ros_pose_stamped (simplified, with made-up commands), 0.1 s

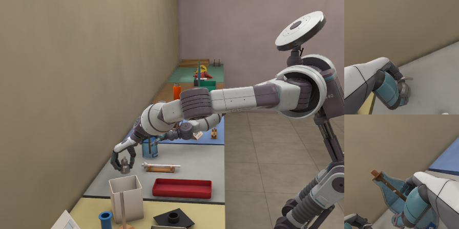R 865 243 100, 19 95 -23, 98 -20 0, 75, tips 24 11 153, 31 105 154, 7 107 155. L 832 496 68, -1 0 -100, -80 -60 0, 35, tips 21 -27 153, 30 -82 154, 6 -84 155. Base. Camera -213 1682 848, 50 -81 -31, -85 -52 -3
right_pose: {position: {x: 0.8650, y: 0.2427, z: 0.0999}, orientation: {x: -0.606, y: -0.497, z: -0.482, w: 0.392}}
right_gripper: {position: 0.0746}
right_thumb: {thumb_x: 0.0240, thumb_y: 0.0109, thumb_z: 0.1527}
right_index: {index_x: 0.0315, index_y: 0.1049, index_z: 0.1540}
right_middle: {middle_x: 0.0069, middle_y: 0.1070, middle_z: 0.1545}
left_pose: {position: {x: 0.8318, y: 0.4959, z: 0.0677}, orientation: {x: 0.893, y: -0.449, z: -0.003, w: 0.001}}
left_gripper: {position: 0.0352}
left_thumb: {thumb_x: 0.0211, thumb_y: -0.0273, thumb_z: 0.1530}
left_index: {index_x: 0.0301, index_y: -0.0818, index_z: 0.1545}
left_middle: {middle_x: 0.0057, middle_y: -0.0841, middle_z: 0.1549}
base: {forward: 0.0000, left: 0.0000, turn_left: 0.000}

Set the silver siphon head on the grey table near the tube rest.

right_pose: {position: {x: 0.8645, y: 0.2421, z: 0.0901}, orientation: {x: -0.608, y: -0.495, z: -0.479, w: 0.395}}
right_gripper: {position: 0.0596}
right_thumb: {thumb_x: 0.0236, thumb_y: 0.0508, thumb_z: 0.1467}
right_index: {index_x: 0.0296, index_y: 0.0794, index_z: 0.1521}
right_middle: {middle_x: 0.0059, middle_y: 0.0943, middle_z: 0.1528}
left_pose: {position: {x: 0.8332, y: 0.4973, z: 0.0402}, orientation: {x: 0.893, y: -0.449, z: -0.001, w: -0.001}}
left_gripper: {position: 0.0200}
left_thumb: {thumb_x: 0.0242, thumb_y: -0.0581, thumb_z: 0.1444}
left_index: {index_x: 0.0293, index_y: -0.0624, index_z: 0.1480}
left_middle: {middle_x: 0.0063, middle_y: -0.0721, middle_z: 0.1508}
base: {forward: 0.0000, left: 0.0001, turn_left: 0.000}
